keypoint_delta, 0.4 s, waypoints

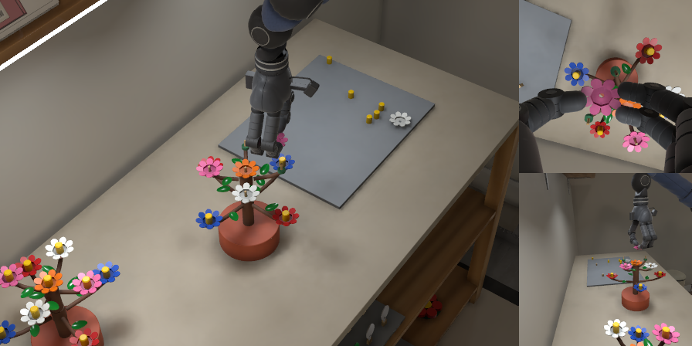R -5 1135 1214, 0 100 -3, -34 -2 -94, 33, tips 0 -33 160, 15 22 161, -15 23 161. Base. Camera 1390, -2 71 70, 100 3 0

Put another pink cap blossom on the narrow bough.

R493509483494500485504500512t500505498i500496499m500495498
